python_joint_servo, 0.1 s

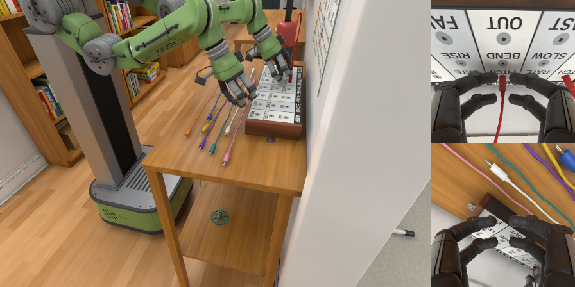R joints -2 -12 47 81 146 109 16, 575 -171 833, 43 4 -90, -60 76 -25, 16, tips 18 -16 130, 18 16 131, -18 16 130, -18 -16 131. L joints -18 4 53 44 10 -80 -48, 682 59 827, 57 3 -82, -1 100 3, 14, tips 18 15 131, 18 -15 131, -18 -16 130, -18 16 130. Torso joints 654. Base. Camera 689 -800 1183, -25 75 -61, 96 28 -4
right.servo_j([-0.040, -0.201, 0.818, 1.405, 2.555, 1.907, 0.287])
right.gripper.move(0.016)
right.move_thumb(0.018, -0.016, 0.130)
right.move_index(0.018, 0.016, 0.131)
right.move_middle(-0.018, 0.016, 0.130)
right.move_ring(-0.018, -0.016, 0.131)
left.servo_j([-0.308, 0.066, 0.932, 0.764, 0.182, -1.404, -0.842])
left.gripper.move(0.014)
left.move_thumb(0.018, 0.015, 0.131)
left.move_index(0.018, -0.015, 0.131)
left.move_middle(-0.018, -0.016, 0.130)
left.move_ring(-0.018, 0.016, 0.130)
torso.move(0.654)
base.move(0.000, 0.000, 0.000)

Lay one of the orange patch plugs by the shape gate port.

right.servo_j([-0.044, -0.200, 0.826, 1.397, 2.533, 1.925, 0.272])
right.move_thumb(0.018, -0.017, 0.130)
right.move_ring(-0.018, -0.015, 0.131)
left.servo_j([-0.308, 0.063, 0.936, 0.767, 0.183, -1.408, -0.842])
left.gripper.move(0.015)
left.move_thumb(0.018, 0.016, 0.131)
left.move_index(0.018, -0.016, 0.131)
